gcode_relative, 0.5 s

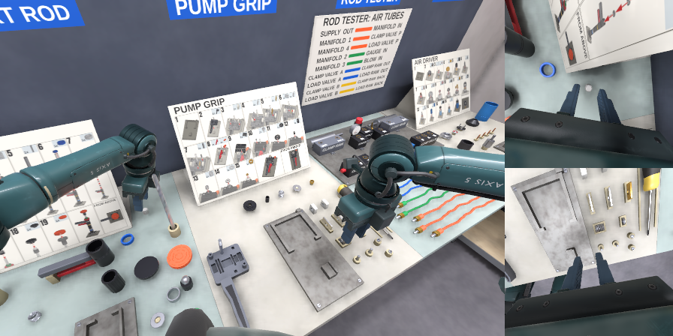R 338 -300 109, 0 0 -100, 18 -98 0, 26. L 601 184 54, 5 26 -96, 98 -19 0, 34. Base. Camera 112 -20 541, 74 -18 -65, -23 -97 0

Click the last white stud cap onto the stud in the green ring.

T2 G91 G1 X1.7 Y2.6 Z-29.5 A-0.6 B-0.4 C0.0 S33.7
